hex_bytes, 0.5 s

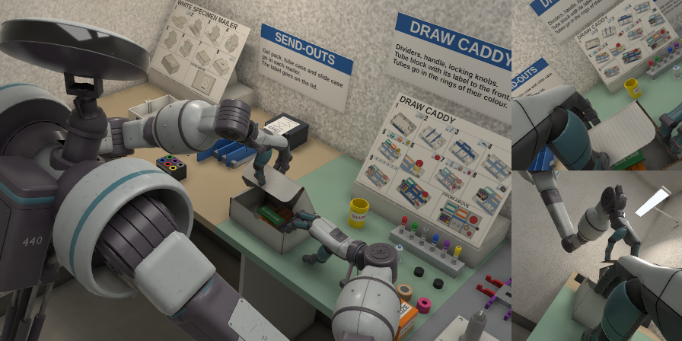R 194 1055 1219, -48 72 50, -50 -70 52, 70, tips 22 13 153, 30 103 155, 6 104 155. L 107 924 1351, 7 99 7, -72 10 -69, 50, tips 21 -23 153, 30 -93 155, 6 -93 154. Base. Camera 1963, 4 56 83, 100 -7 0

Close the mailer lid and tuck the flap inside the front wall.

80080080080080080089C80080080080E7FF7F58008008007FD83481986880D7FFC058007BB8048018267FF80080F800800800800
